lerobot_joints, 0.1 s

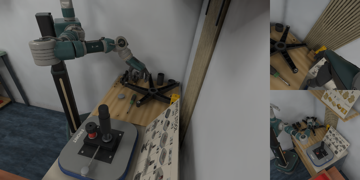R joints 76 117 -76 127 69 -61 47, 340 -485 1000, -1 -1 -100, 87 -50 0, 75, tips 15 2 125, 23 92 126, 7 91 126, -10 40 66, -21 39 60. Torso joints 671. Base. Camera 32 -1149 1429, 33 75 -57, 92 -39 2
{"j1.pos": 76.0, "j2.pos": 117.4, "j3.pos": -75.9, "j4.pos": 127.0, "j5.pos": 68.9, "j6.pos": -61.2, "j7.pos": 47.4, "grip.pos": 78, "thumb_x.pos": 14.6, "thumb_y.pos": 1.8, "thumb_z.pos": 124.5, "index_x.pos": 23.3, "index_y.pos": 91.6, "index_z.pos": 125.8, "middle_x.pos": 6.9, "middle_y.pos": 90.9, "middle_z.pos": 125.6, "ring_x.pos": -10.0, "ring_y.pos": 40.4, "ring_z.pos": 65.9, "little_x.pos": -21.0, "little_y.pos": 38.9, "little_z.pos": 59.6, "t1.pos": 671.1, "forward.pos": 0.0, "left.pos": 0.0, "turn_left.pos": 0.0}

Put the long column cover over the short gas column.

{"j1.pos": 74.6, "j2.pos": 108.8, "j3.pos": -75.4, "j4.pos": 126.6, "j5.pos": 64.4, "j6.pos": -63.6, "j7.pos": 55.6, "grip.pos": 78, "thumb_x.pos": 14.7, "thumb_y.pos": 2.6, "thumb_z.pos": 124.5, "index_x.pos": 23.4, "index_y.pos": 91.8, "index_z.pos": 125.6, "middle_x.pos": 6.9, "middle_y.pos": 91.1, "middle_z.pos": 125.7, "ring_x.pos": -10.0, "ring_y.pos": 40.4, "ring_z.pos": 65.7, "little_x.pos": -21.6, "little_y.pos": 39.0, "little_z.pos": 59.1, "t1.pos": 671.1, "forward.pos": 0.0, "left.pos": 0.0, "turn_left.pos": 0.0}
